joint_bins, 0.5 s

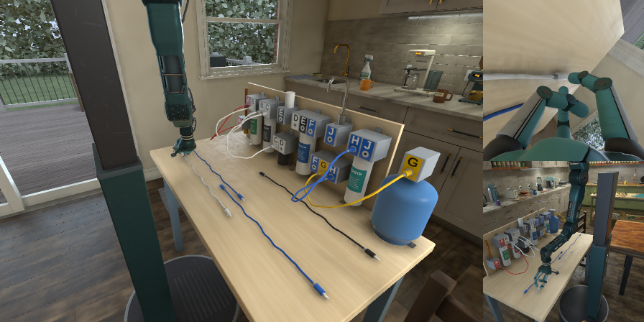R joints -68 7 65 2 -68 -21, 203 401 29, 2 70 -72, 2 72 70, 27, tips 0 29 107, 16 9 152, -15 9 153. Torso joints 839. Base. Camera -134 -735 579, 47 75 -46, 85 -53 0

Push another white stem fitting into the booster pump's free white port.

127 139 95 128 149 128 46 128 128 128 128 128 128 128 128 128 128 128 128 128
